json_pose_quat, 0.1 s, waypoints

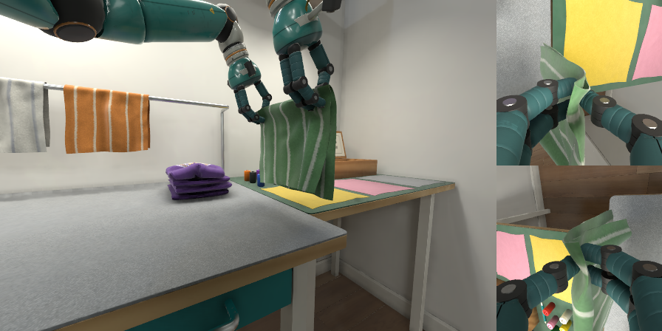R 512 -125 1018, 21 -41 -89, -40 79 -46, 0, tips 0 -7 143, 12 8 145, -12 9 146. L 681 -36 1017, 22 -41 -89, 41 -78 46, 0, tips 0 8 144, 12 -8 146, -12 -8 146. Base. Head 0 5. Camera 181 0 927, 100 0 -9, 0 -100 0
{"right": {"position": [0.512, -0.125, 1.018], "rotation": [0.056, -0.227, 0.945, -0.229], "gripper": 0.000, "thumb": [0.000, -0.007, 0.143], "index": [0.012, 0.008, 0.145], "middle": [-0.012, 0.009, 0.146]}, "left": {"position": [0.681, -0.036, 1.017], "rotation": [0.231, 0.943, 0.234, 0.058], "gripper": 0.000, "thumb": [0.000, 0.008, 0.144], "index": [0.012, -0.008, 0.146], "middle": [-0.012, -0.008, 0.146]}, "base": [0.000, 0.000, 0.000], "head": [0.000, 0.086]}

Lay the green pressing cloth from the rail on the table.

{"right": {"position": [0.506, -0.115, 0.984], "thumb": [0.000, 0.004, 0.139], "index": [0.012, -0.001, 0.141], "middle": [-0.012, 0.000, 0.142]}, "left": {"position": [0.676, -0.026, 0.983], "rotation": [0.232, 0.942, 0.234, 0.060], "thumb": [0.000, -0.005, 0.138], "index": [0.012, 0.002, 0.142], "middle": [-0.012, 0.003, 0.141]}, "base": [0.000, 0.000, -0.001], "head": [0.002, 0.087]}
